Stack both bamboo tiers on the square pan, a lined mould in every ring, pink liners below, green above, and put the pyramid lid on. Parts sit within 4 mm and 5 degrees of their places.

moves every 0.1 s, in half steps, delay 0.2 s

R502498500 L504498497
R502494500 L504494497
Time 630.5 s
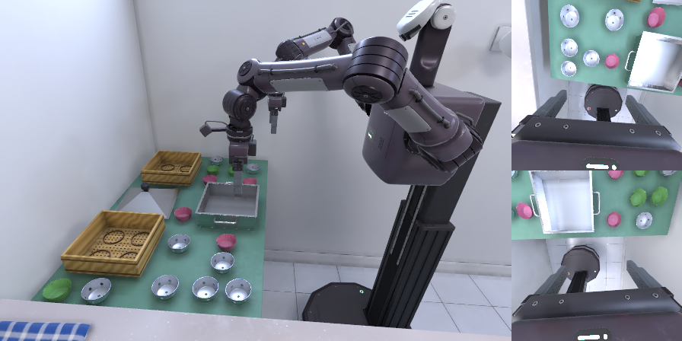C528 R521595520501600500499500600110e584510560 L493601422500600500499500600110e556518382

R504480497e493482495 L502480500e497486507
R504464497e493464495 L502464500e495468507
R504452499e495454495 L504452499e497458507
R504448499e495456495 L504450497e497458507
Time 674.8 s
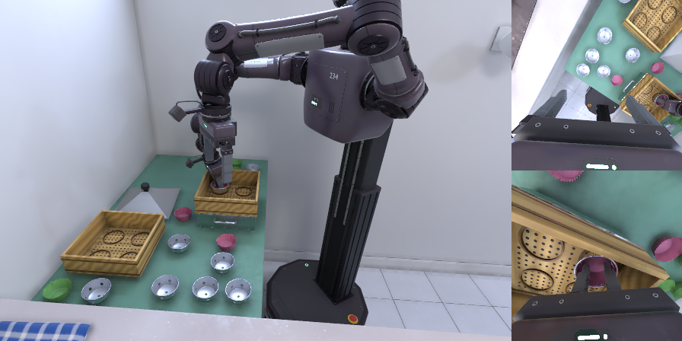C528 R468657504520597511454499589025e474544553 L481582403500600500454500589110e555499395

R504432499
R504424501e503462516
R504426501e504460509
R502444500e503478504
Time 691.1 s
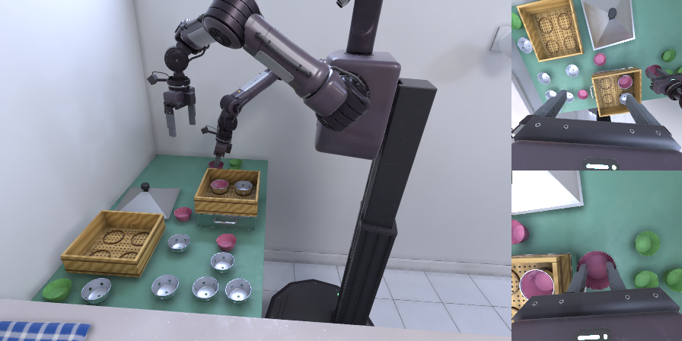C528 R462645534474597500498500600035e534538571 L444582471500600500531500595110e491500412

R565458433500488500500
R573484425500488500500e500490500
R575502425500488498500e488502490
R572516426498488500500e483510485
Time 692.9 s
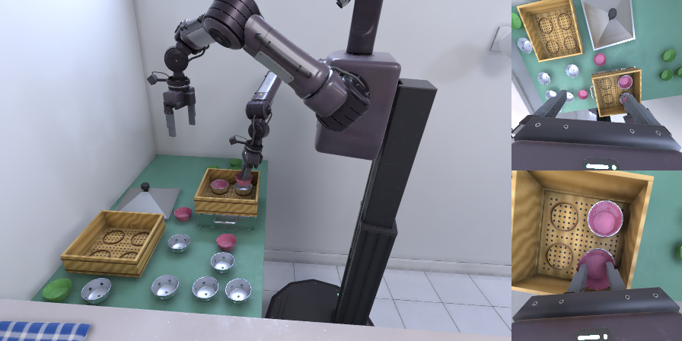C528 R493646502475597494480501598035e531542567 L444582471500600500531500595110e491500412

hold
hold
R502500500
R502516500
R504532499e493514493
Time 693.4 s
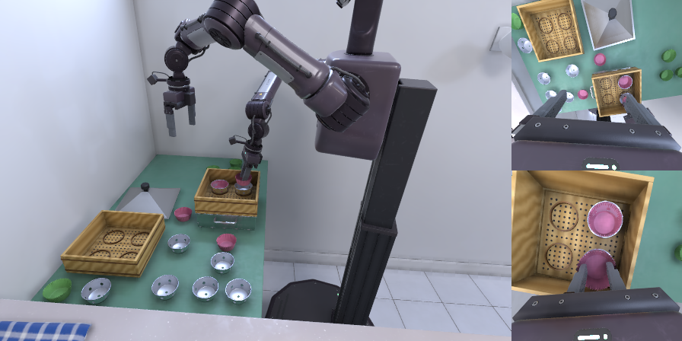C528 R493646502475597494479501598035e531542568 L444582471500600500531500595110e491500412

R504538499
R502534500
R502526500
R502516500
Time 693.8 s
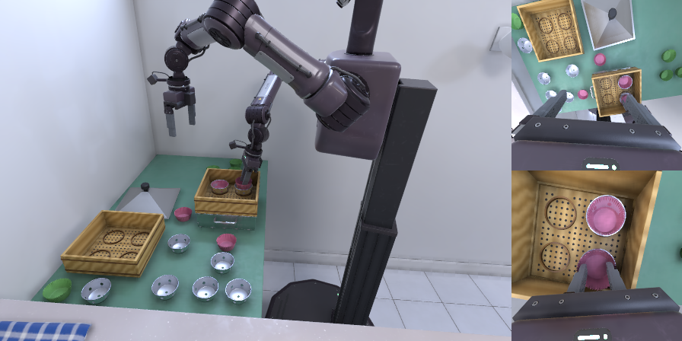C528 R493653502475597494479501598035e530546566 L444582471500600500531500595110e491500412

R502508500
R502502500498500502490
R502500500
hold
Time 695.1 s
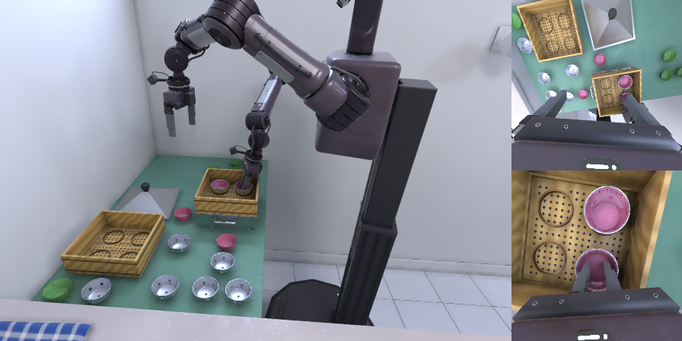C528 R493656502474596493479501598025e530548566 L444583471500600500531500595110e491500412

R511414524503500493500e516440519 L499580462
R517412546502500491500e537442536 L498592458500500500460
R523420567502500489500e553448545 L500594457500500502460e476560468
R529428580503500485500e561454545 L501594459500500502460e475572464
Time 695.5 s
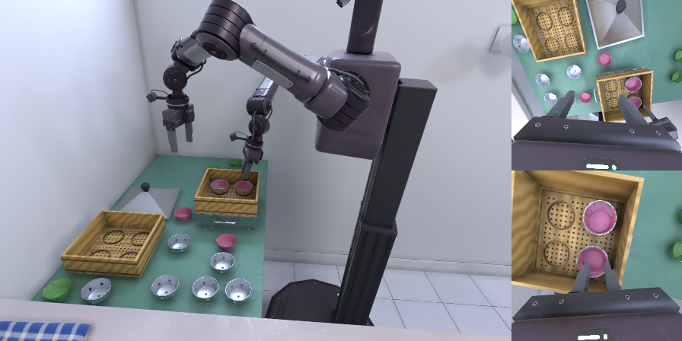C528 R494641506477597494479501598025e533539570 L443597464500600500531500595075e488505407

R530432586503500485500e565460541 L498592458500500500472e478570470
R531436588505500485500e566464537 L498594458e483570473
R530438586505500483500e562470529 L498596458e485568476
R530438584503500483500e559476523 L498594458e490568478
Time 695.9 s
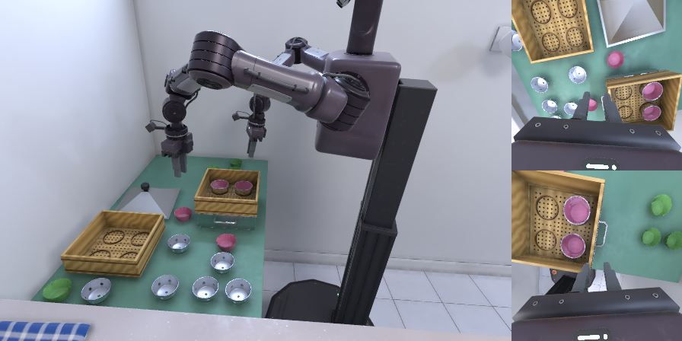C528 R500623527488599497479500598025e551526582 L442621454500600500531500595025e482522398

R529440580503500485500e552476517 L498594456e494566481
R524456561504500489500e534474506 L498594456
R515470538503500493500e516474497 L498592458
R508486519501500496500e503482495 L498590458
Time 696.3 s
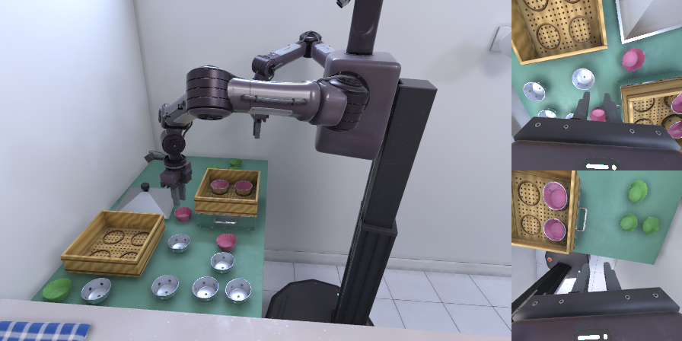C528 R505612542497600499479500598025e561522586 L441640446501600500531500595025e481533393

R503496506e493492493 L499586460
Re491500496 L498564470
L501540482
L500516492
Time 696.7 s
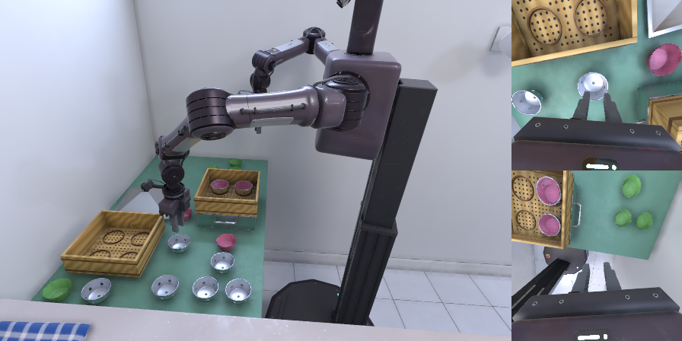C528 R506610545500600500479500598025e564519586 L441661436501600500531500595025e481545393

hold
hold
hold
hold
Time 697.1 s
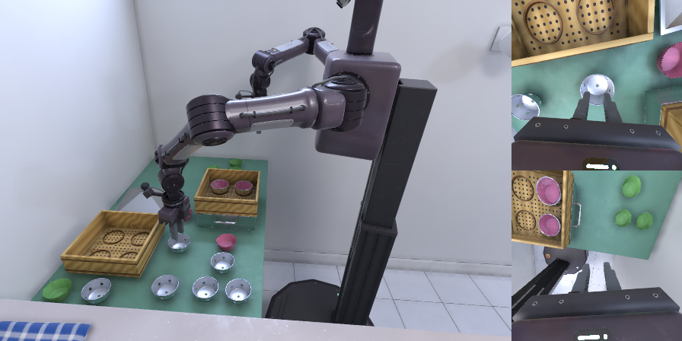C528 R507610545500600500479500598025e565519586 L440663435500600500531500595025e481547392

hold
L504498499
hold
L504496499
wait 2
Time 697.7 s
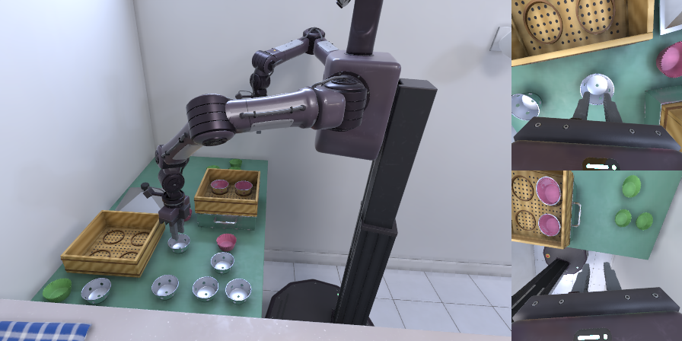C528 R507610545500600500479500598025e564519586 L441663435500600500531500595025e481547392

R502498500
L502510500
L500528502
L500540502502500502500
L502542500e502538512
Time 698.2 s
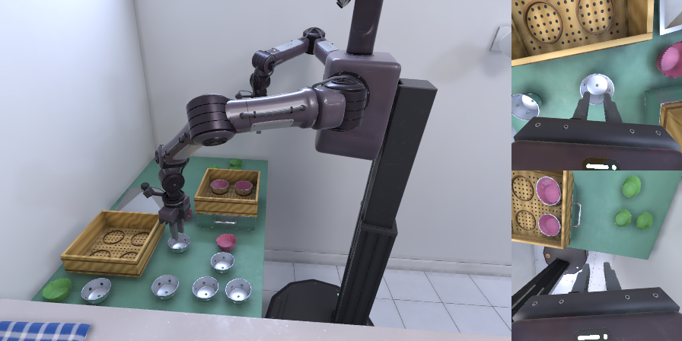C528 R507610545500600500479500598025e564519586 L441664435500600500531500595025e481547393

L502534498e502536512
L502524498e501524514
L502514500500500500516e500516512
hold
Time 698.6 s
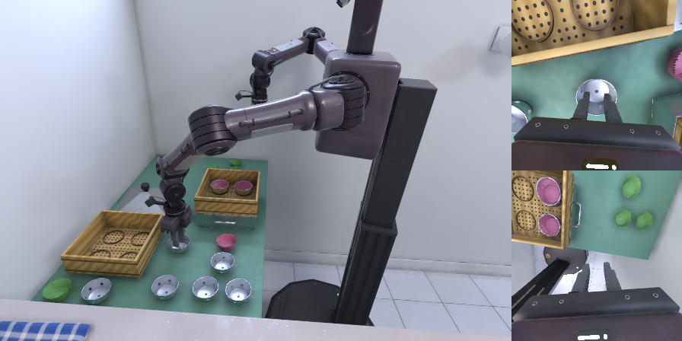C528 R506609545500600500479500598025e564518586 L440673435500600501531499595025e481554395

hold
hold
hold
hold
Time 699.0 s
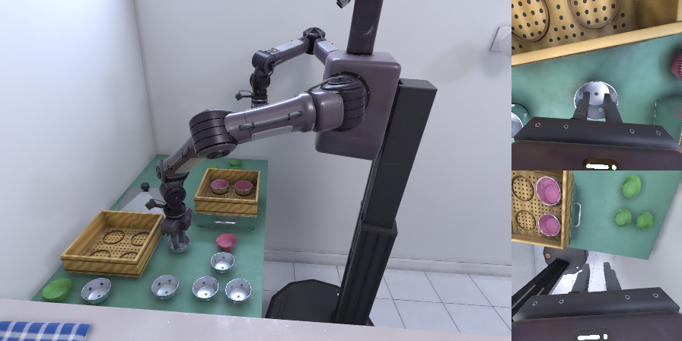C528 R506610545500600500479500598025e564519586 L440675436500600501531499595026e481556395

L502500500
hold
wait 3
L507484505
L510466512500502500500
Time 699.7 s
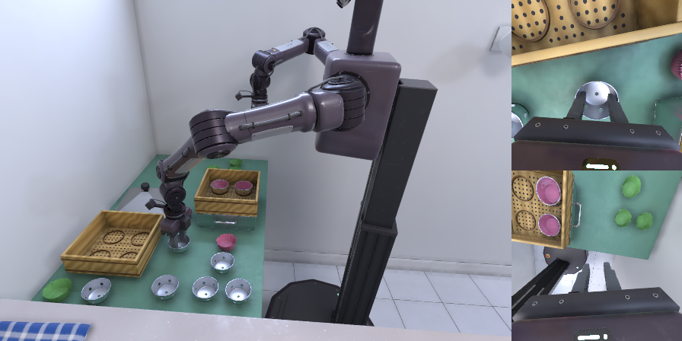C528 R507610545500600500479500598025e564519586 L440675436500600501531499595039e481556395

L517440523500504500500
L524418530500506500500
L525406534498506500500
L525404538500506500500e494448501
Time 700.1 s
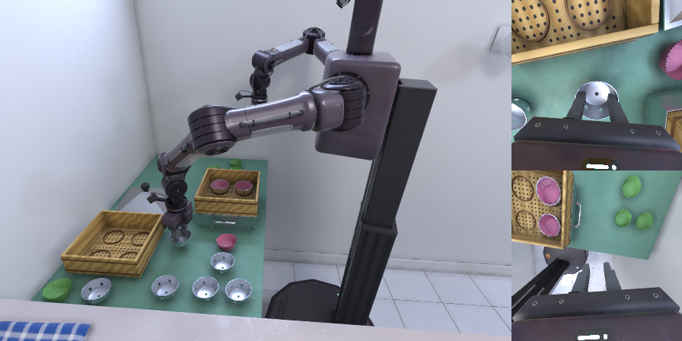C528 R506610545500600500479500598025e564519586 L443665440500600501533499594039e481549392

L525404538500508500500
L528408540500508500500
L536420550500510500500
L542434563500510500500
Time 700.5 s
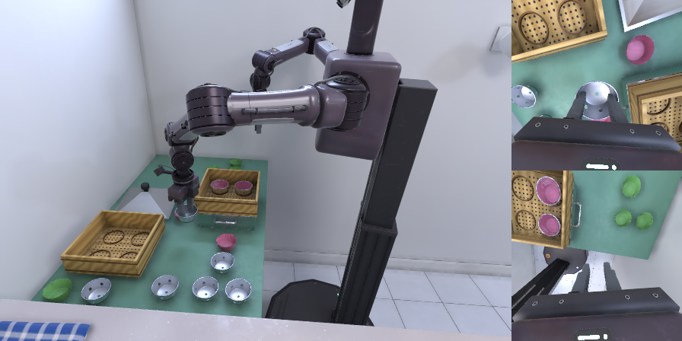C528 R507610545500600500479500598025e564519586 L448644448499600500538500592039e481538391

L549458576500512498500e490480553
L554484583498516498500
L554514581498516500500
L549540574500512500500
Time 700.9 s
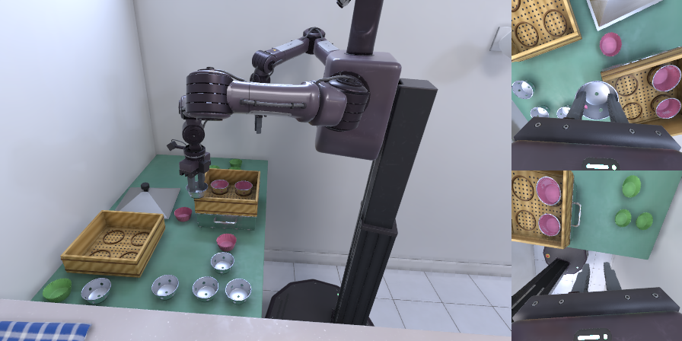C528 R507610545500600500479500598025e564519586 L456633460499600501545500589039e480534396

L536566552502508500500
L522580529502506500500e498546545
L510568510e500536533
L505544505e502524520
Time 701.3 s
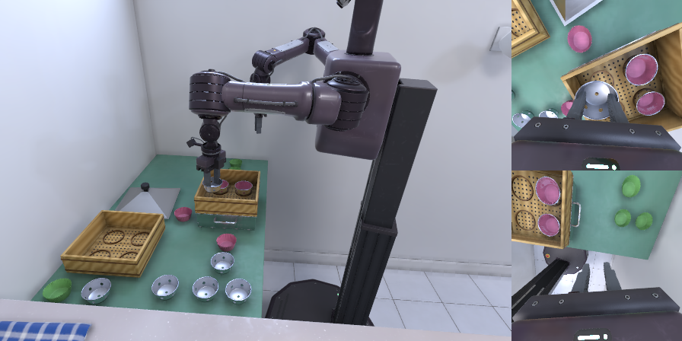C528 R507610546500600500479500598025e564519586 L466641477500600500553500585039e478539411

L504520501
hold
hold
hold
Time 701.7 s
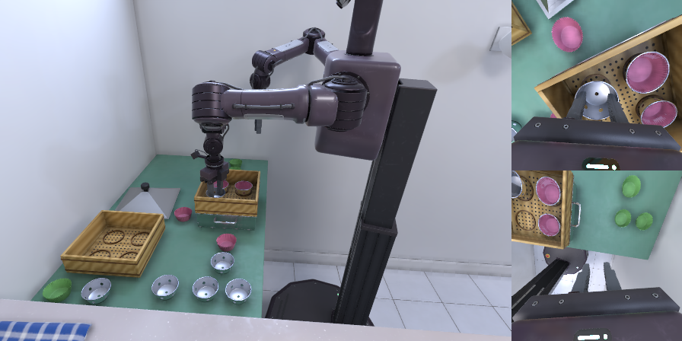C528 R506610545500600500479500598025e565519586 L467652479500600500554500584039e478545415

hold
hold
L499500496
hold
hold
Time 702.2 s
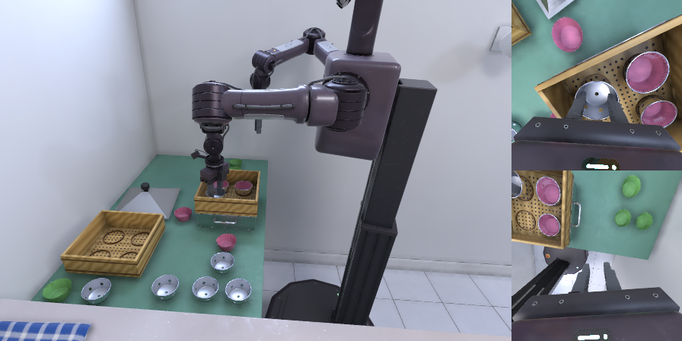C528 R507610546500600500479500598025e565519586 L467652479500600500554500584039e478545415

hold
L502508498
L501518496
L501522496
L502518498
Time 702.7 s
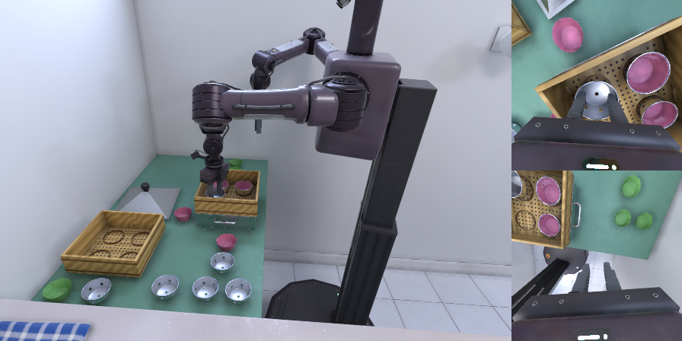C528 R507610546500600500479500598025e565519586 L467653479500600500554500584039e478546415

L502512500
L502506500500502502490
L502504498500500502490
L502502498500500500490
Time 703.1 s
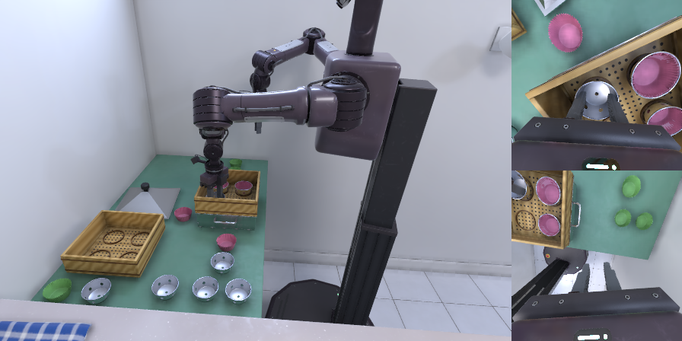C528 R507610546500600500479500598025e565519586 L467657478500600500554500584039e478548416

L502502498500500500490
L502500498500500500496
hold
L502498498
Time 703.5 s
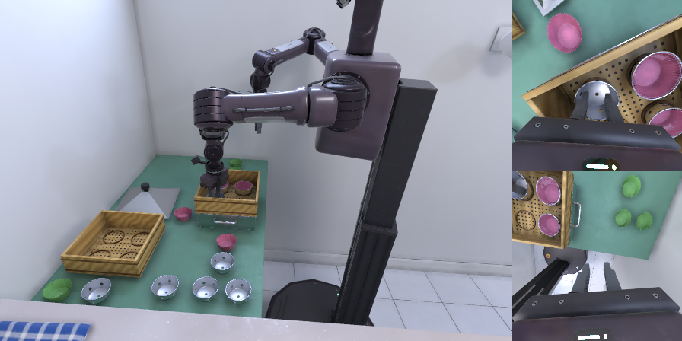C528 R507610546500600500479500598025e565519586 L467658478499600500555500584029e478549416

hold
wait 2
L502482498
L501462496
L504434489
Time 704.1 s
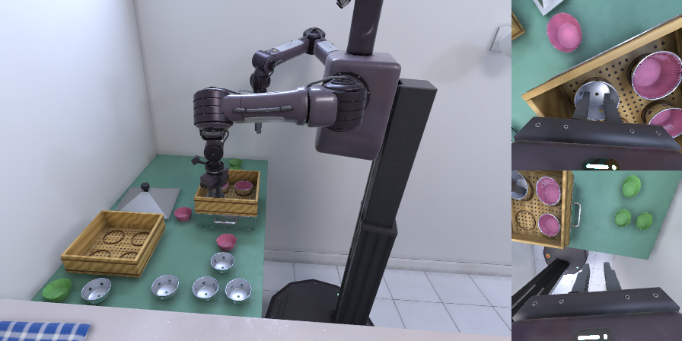C528 R507610546500600500479500598025e565519586 L467657478499600500555500584025e478548416

L509416474500500498500e498448466
L517422448497500496500
L524442422497500494500
L531476407497500493500
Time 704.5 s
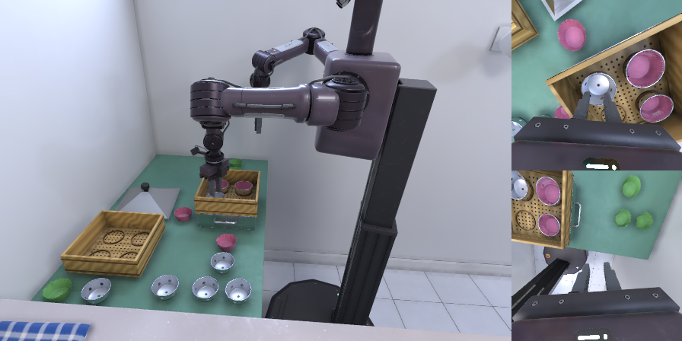C528 R507609546500600500479500598025e564518586 L468642475500600500555500584025e478538408

L532502398495500493500
L531520396495500493500
L532528398495500493500e521506429
L532534400495500493500e524504432
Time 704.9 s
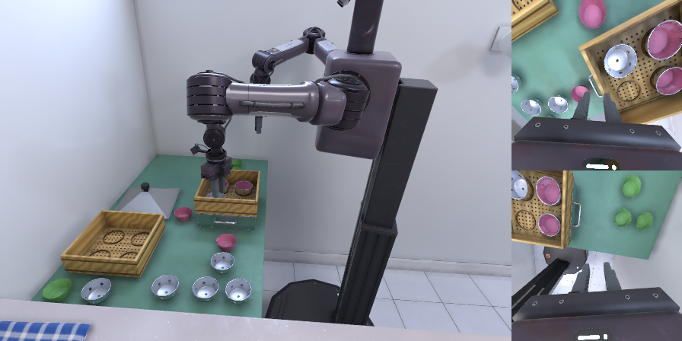C528 R507610545500600500479500598025e564518586 L474639454505600497555500584025e482537389

L531534403497500493500
L531534403495500493500
L533536402495500493500
L531536405497500494500e543528435
